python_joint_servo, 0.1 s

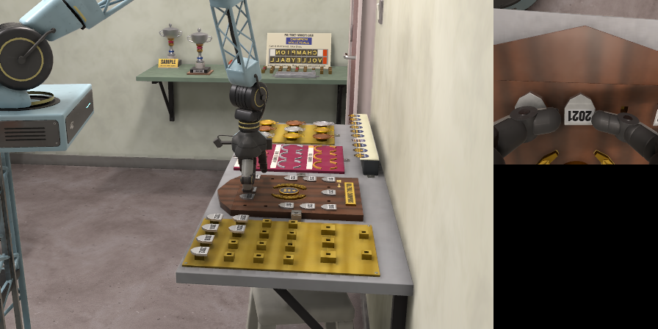R joints -22 53 10 109 -21 17 -31, 590 322 26, 1 5 -100, 19 98 5, 32, tips 0 -28 157, 30 115 165, 0 27 160, -30 123 159. Torso joints 587. Base. Camera 469 -1408 651, 6 95 -30, 100 -7 0
arm.servo_j([-0.380, 0.933, 0.183, 1.901, -0.369, 0.299, -0.545])
arm.gripper.move(0.032)
arm.move_thumb(0.000, -0.028, 0.157)
arm.move_index(0.030, 0.115, 0.165)
arm.move_middle(0.000, 0.027, 0.160)
arm.move_ring(-0.030, 0.123, 0.159)
torso.move(0.587)
base.move(0.000, 0.000, 0.000)

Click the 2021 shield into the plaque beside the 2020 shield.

arm.servo_j([-0.327, 0.893, 0.188, 1.966, -0.382, 0.276, -0.573])
arm.gripper.move(0.040)
arm.move_thumb(0.000, -0.032, 0.158)
arm.move_index(0.030, 0.121, 0.160)
arm.move_middle(0.000, 0.030, 0.160)
arm.move_ring(-0.030, 0.125, 0.156)
